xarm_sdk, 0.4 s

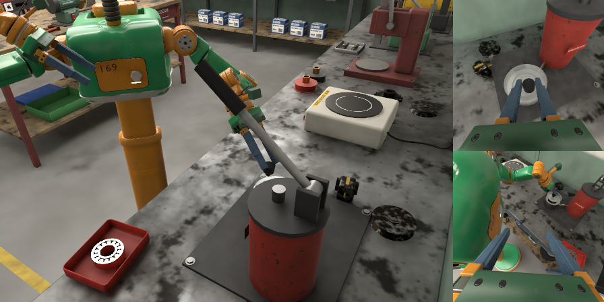R 221 -71 328, 6 74 -67, 100 -7 2, 80. L 425 328 134, 67 29 -68, 44 -90 5, 28. Camera 1079 91 637, -81 16 -56, 22 98 -3
right.set_servo_cartesian([221.3, -71.0, 328.1, 178.3, -48.3, 87.5])
right.set_gripper_position(850)
left.set_servo_cartesian([425.1, 328.3, 133.7, 175.8, -47.2, 29.1])
left.set_gripper_position(296)

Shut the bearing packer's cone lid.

right.set_servo_cartesian([221.6, -70.4, 328.1, 178.3, -48.3, 87.5])
left.set_servo_cartesian([419.8, 325.0, 121.1, 178.9, -46.4, 27.1])
left.set_gripper_position(200)
